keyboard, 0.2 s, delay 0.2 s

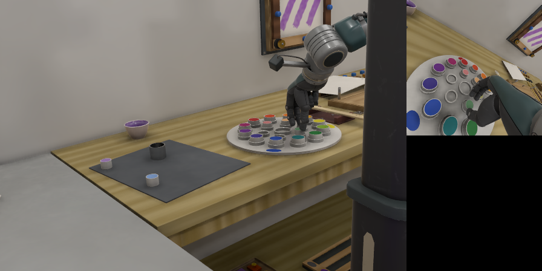R 209 329 1055, -1 100 2, -17 -2 99, 25, tips 14 27 124, 24 68 125, 5 67 125, -10 42 56, -22 41 51. Base. Camera 372, -2 31 95, 100 7 0

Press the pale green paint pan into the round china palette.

> f12 w3 z2 ring 0 -1 -1
